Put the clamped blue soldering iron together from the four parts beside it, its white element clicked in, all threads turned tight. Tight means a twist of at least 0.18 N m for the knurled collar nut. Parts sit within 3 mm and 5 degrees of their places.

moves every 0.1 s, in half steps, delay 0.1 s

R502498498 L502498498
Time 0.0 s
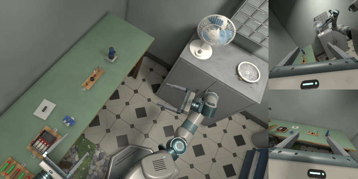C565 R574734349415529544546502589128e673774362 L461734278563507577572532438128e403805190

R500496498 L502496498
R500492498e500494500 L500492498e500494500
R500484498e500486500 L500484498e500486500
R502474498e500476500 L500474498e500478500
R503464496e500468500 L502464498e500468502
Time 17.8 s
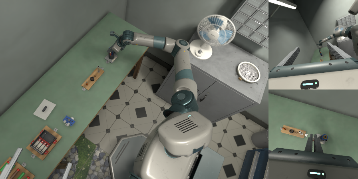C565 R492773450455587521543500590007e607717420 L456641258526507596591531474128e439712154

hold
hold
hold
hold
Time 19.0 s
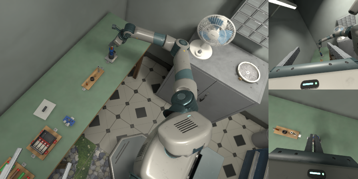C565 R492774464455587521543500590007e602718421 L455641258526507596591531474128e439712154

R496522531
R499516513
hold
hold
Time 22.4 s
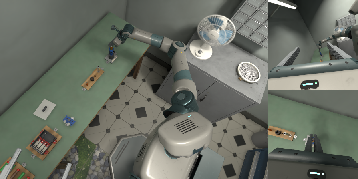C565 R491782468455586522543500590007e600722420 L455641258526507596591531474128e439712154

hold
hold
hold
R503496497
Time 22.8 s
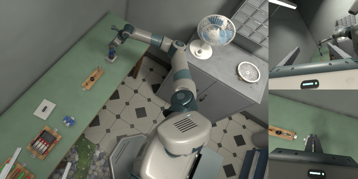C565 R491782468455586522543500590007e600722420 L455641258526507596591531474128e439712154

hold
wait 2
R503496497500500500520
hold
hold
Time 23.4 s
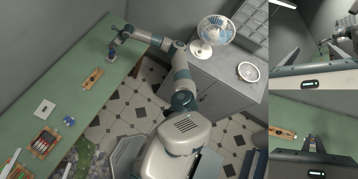C565 R491782467455587522543500590027e601721420 L456641258526507596591531474128e439712154

hold
R503496497
R514488493
R533478484
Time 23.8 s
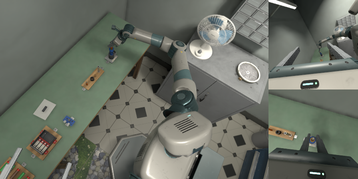C565 R492782467455587522543500590027e601721420 L455641258526507596591531474128e439712154

R557466472
R573460462
R572460455
R555468443
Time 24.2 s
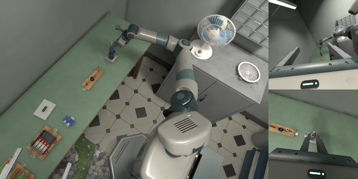C565 R501776462455586522543500590027e612716419 L456641258526507596591532474128e439712154

R523478421
R490490396
R458502373
R438514360
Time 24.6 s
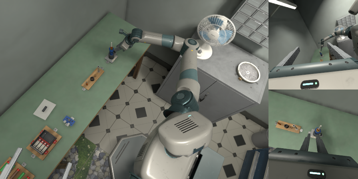C565 R502774449455586522543500590027e616714419 L456641258526507596591531474128e439712154

R422522356
R413528358
R407532362e396576495
R401538366e385580488
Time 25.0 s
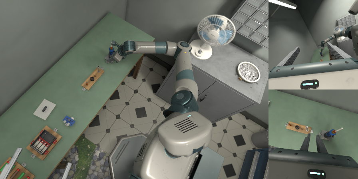C565 R489778427455587522543500590027e604724419 L455641258526507596591531474128e439712154

R396544371e378584480
R394552376e371584471
R391560384
R394568396
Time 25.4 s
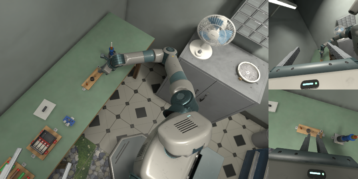C565 R473786407455587522543500590027e585737415 L455641258526507596591531474128e439712154

R401576416
R415574440
R439564465
R461546485
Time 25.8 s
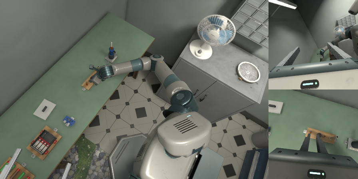C565 R458798396455587522543500590027e569747407 L455641257526507596591531474128e439712154

R482526497
hold
hold
hold
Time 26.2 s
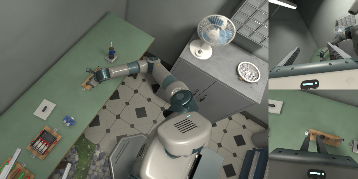C565 R456801395455587522543500590027e567749406 L455641257526507596591531474128e439712154

hold
R497506503
R491518505501500503500
R481538509
R470554513
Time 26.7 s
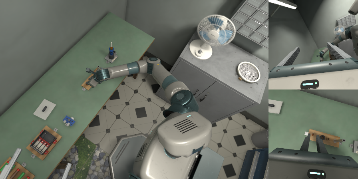C565 R454804396454586522543500590027e567750405 L455641257526507596591531474128e439712154

R464566517
R464568519
R470560515
R478544510
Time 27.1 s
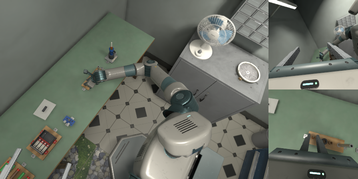C565 R448814399454586522543500590027e563753401 L455641257526507596591531474128e439712154

R489526506
hold
hold
hold
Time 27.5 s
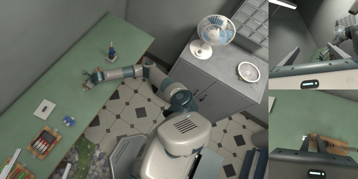C565 R447818400454586522543500590027e561755400 L455641257526507596591531474128e439712154

hold
R502498501499500502473
hold
hold
hold
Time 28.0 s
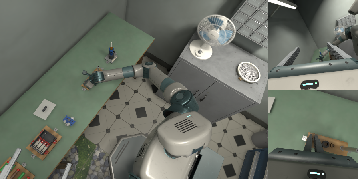C565 R446818400454586522543500590011e562755400 L455641257526507596591531474128e439712154

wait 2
R503490499
R503478499
R502454501
R504426506e494466524
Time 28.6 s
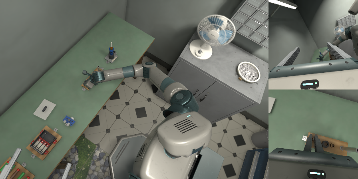C565 R447816399453586522543500590011e562754400 L455641257526507596591531474128e439712154

R516400520
R528378540
R545370563
R558370583
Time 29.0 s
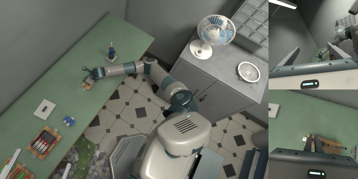C565 R449801403453586522543500590011e564746407 L455641257526507596591531474128e439712154

R569378597
R574384606
R577392611
R579396616
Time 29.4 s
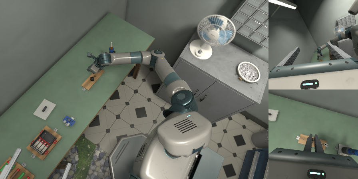C565 R459782418453586522543500590011e575734415 L455641257526507596591531474128e439712154

R582404620501500498500
R584410623
R585418626
R588426629
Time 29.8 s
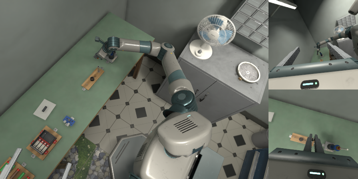C565 R471768437454586522543500590011e587723420 L455641258526507596591531474128e439712154

R588440629
R588460629
R579488614
R564520590
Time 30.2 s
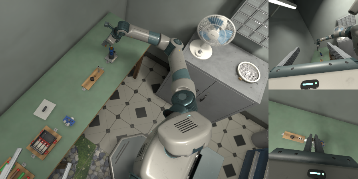C565 R486759459454586522543500590011e597716422 L456641258526507596591531474128e439712154

R543542562
R526550535
R514540517
R507522505
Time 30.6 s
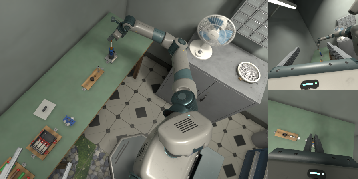C565 R491765467454586522543500590011e601717421 L456641258526507596591531474128e439712154

hold
hold
hold
R501498498
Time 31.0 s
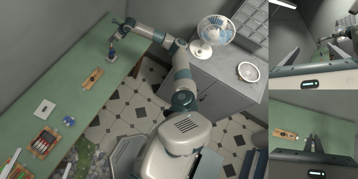C565 R491767468454586522543500590011e601718421 L455641258526507596591531474128e439712154

R499500497
R499502497
R499506497
R499508497
R501510498
R501512498
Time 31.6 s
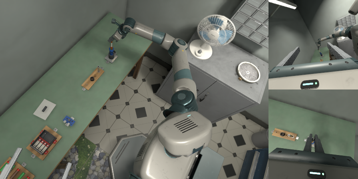C565 R491768468454586522543500590011e600718421 L455641258526507596591531474128e439712154

R503512499
R503514499
R503512499
R502512496
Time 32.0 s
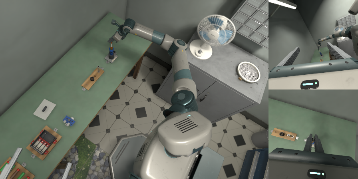C565 R491771468454586522543500590011e600719421 L455641258526507596591531474128e439712154

R501512498
R501512498
R501512498
R501512498
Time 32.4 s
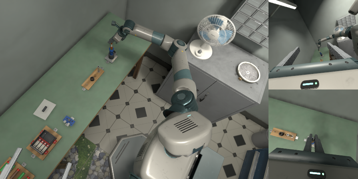C565 R491773468454586522543500590011e600720420 L455641258526507596591531474128e439712154

R503512499
R503512499
R503512499
R501512498
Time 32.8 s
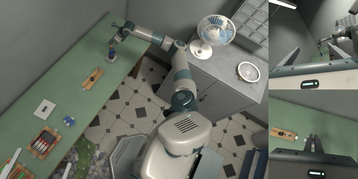C565 R491775468454586522543500590011e600721420 L455641258526507596591531474128e439712154

hold
hold
hold
hold
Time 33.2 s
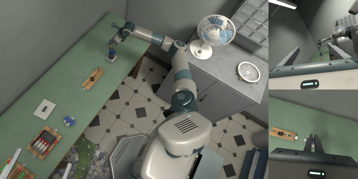C565 R491776468454586522543500590011e600721420 L456641257526507596591531474128e439712154

R502498501
hold
hold
hold
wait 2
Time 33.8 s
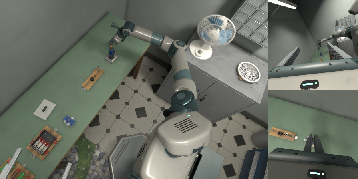C565 R491776468454586522543500590011e600721420 L455641258526507596591531474128e439712154

hold
hold
R501498498500500500522
hold
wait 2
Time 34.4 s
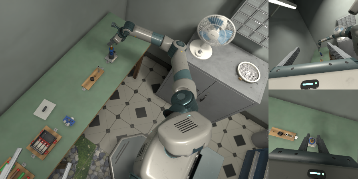C565 R491776468454586522543500590033e600721420 L455641258526507596591531474128e439712154

R506496496
R515494491
R531490483
R558476471
R581462458
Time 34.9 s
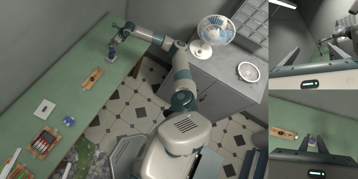C565 R493775466454586522543500590033e605719420 L455641258526507596591531474128e439712154

R594450447
R596448434
R573458416
R540472397
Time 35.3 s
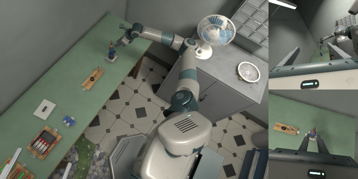C565 R507768459454586523543499590033e621709418 L456641258526507596591532474128e439712154

R491498379
R450524372
R414552376
R394574392
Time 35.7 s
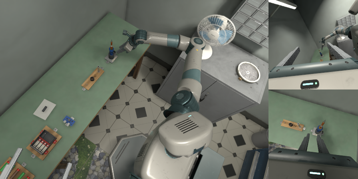C565 R506768441454586522543500590033e620712418 L456641258526507596591531474128e439712154

R383594413
R382608434e378608489
R391614460
R406610480
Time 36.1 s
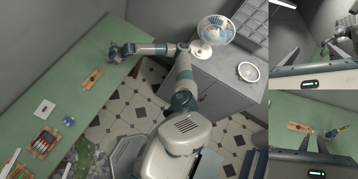C565 R488783428454586522543500590033e602729417 L455641258526507596591531474128e439712154

R433592495
R455568503
R478538506
hold
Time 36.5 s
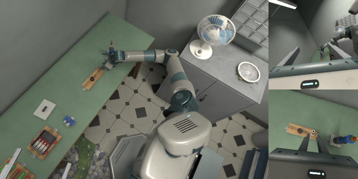C565 R477797426454586522543500590033e592737414 L455641258526507596591531474128e439712154

R499504502
hold
hold
R500500500
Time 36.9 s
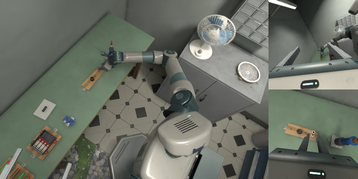C565 R476799427454586522543500590033e592738414 L455641258526507596591531474128e439712154

R497506503
R491518505
R481536509
R470556513501500503500
R464568517
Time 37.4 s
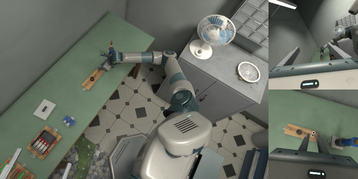C565 R474802428454586522543500590033e589740413 L455641257526507596591531474128e439712154

R464572519
R470560515
R477544512
R488524508
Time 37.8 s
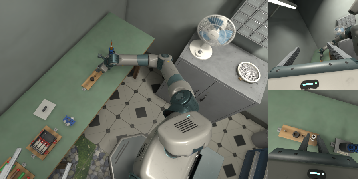C565 R468813430453586522543500590033e584746410 L455641258526507596591531474128e439712154

hold
R500502500
hold
hold
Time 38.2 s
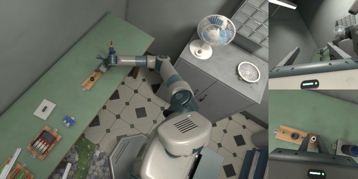C565 R467815431453586522543500590033e583746409 L455641257526507596591531474128e439712154

hold
R500498500500500500467
hold
hold
